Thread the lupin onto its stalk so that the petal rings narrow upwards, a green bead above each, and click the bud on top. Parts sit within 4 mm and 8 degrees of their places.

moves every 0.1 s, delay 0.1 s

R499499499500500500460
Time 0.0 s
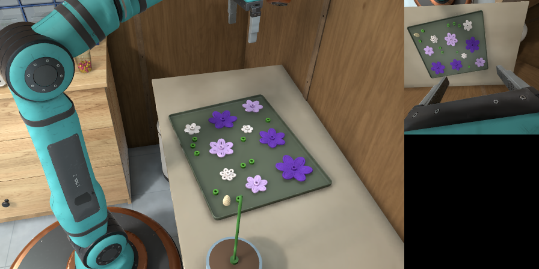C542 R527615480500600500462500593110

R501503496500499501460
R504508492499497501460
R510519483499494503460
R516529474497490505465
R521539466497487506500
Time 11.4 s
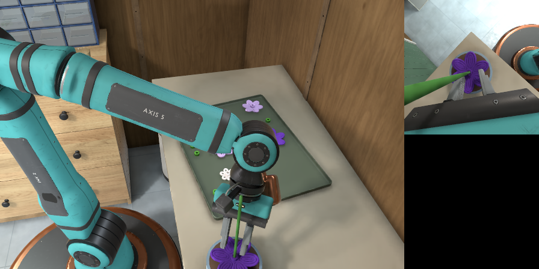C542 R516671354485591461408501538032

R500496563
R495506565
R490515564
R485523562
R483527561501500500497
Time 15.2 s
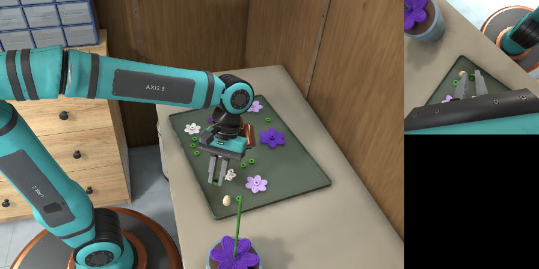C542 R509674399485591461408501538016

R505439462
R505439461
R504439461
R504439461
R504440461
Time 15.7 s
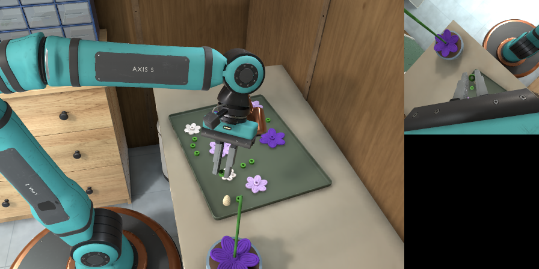C542 R511649382485591461408501538016

R505441459
R505443457
R506449453
R506457452
R505469458
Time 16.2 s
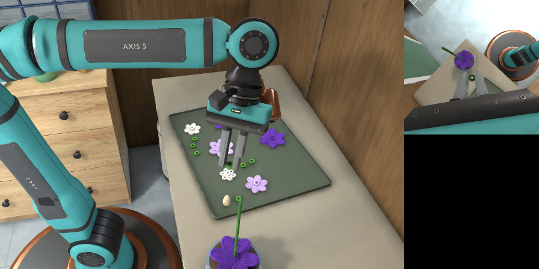C542 R513625365485591461408501538016

R503480468
R501490481
hold
hold
hold
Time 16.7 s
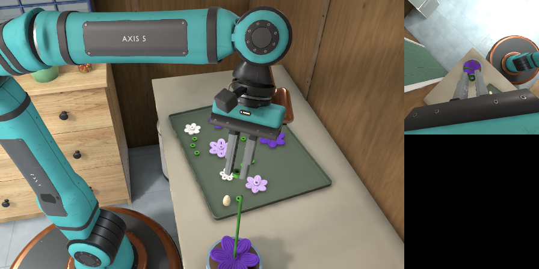C542 R514618354485591461408501538016

hold
hold
R501501491
R503503483
R504506478
R503509481
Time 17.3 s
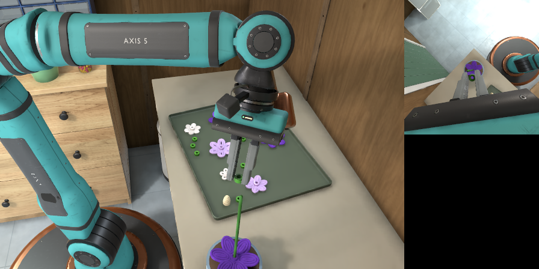C542 R516619350485591461408501538016

R501511488
R500513494
R499516499
R499521500
R499533500
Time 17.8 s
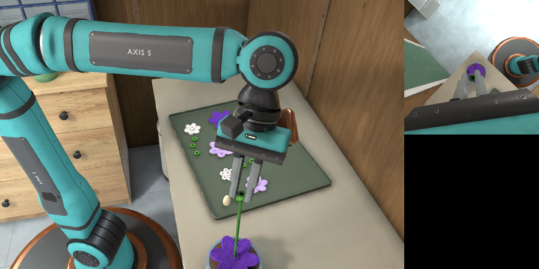C542 R516626347485591461408501538016

R499544500
R499552500
R499554500
R499555500
R499555500
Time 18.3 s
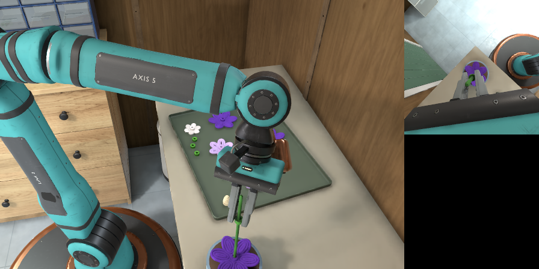C542 R516647347484590460408501538016

R499555500
R499554500500500499497
R499548500500500499509
R499540500
R499526500
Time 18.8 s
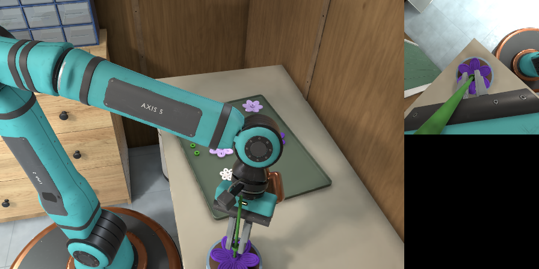C542 R516669347485590460408501538015

R499515500
R499506500
R499502500500500500510
hold
hold
